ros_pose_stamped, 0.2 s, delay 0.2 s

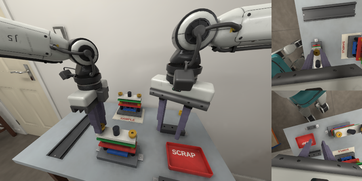R 331 -165 192, 0 0 -100, 72 69 0, 44. L 428 56 157, 0 0 -100, 93 -36 0, 27. Base. Camera 159 -20 433, 87 -19 -45, -22 -98 0
right_pose: {position: {x: 0.3311, y: -0.1647, z: 0.1924}, orientation: {x: -0.391, y: -0.921, z: 0.000, w: 0.002}}
right_gripper: {position: 0.0438}
left_pose: {position: {x: 0.4281, y: 0.0561, z: 0.1569}, orientation: {x: 0.823, y: 0.567, z: -0.001, w: 0.002}}
left_gripper: {position: 0.0269}
base: {forward: 0.0000, left: 0.0000, turn_left: 0.000}

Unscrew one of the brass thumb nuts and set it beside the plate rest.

right_pose: {position: {x: 0.3511, y: -0.1193, z: 0.1952}, orientation: {x: -0.390, y: -0.921, z: 0.000, w: 0.001}}
left_pose: {position: {x: 0.4323, y: 0.0751, z: 0.1659}, orientation: {x: 0.824, y: 0.567, z: -0.001, w: 0.002}}
left_gripper: {position: 0.0000}
base: {forward: -0.0001, left: 0.0000, turn_left: 0.000}
